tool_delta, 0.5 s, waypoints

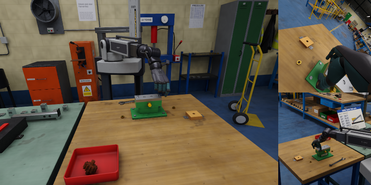R 119 297 743, 0 100 1, 30 1 -95, 30, tips 16 13 110, 16 80 109, 6 37 87, -9 31 78, -18 32 70. Base. Camera 394, -1 36 93, 100 2 0

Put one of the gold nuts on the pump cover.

R570499557499500480482t501514495i501488496m500500500r500500499l501500500 B500500500
